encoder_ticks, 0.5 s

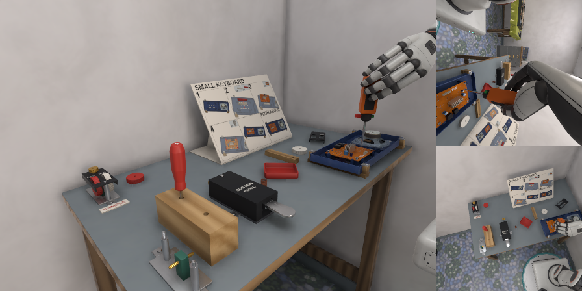R joints 47 -10 122 5 128 126, 415 -62 238, 68 38 -62, -49 87 0, 36, tips 16 34 176, 30 91 177, 6 93 177, -17 93 173, -39 99 155. Torso joints 441. Camera 55 762 364, 77 -55 -33, -59 -80 -4
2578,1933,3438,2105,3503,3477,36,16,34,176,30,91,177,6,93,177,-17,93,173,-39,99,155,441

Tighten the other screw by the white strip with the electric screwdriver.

2532,1924,3462,2109,3495,3470,21,18,68,167,29,77,173,6,87,175,-17,85,170,-39,99,155,441
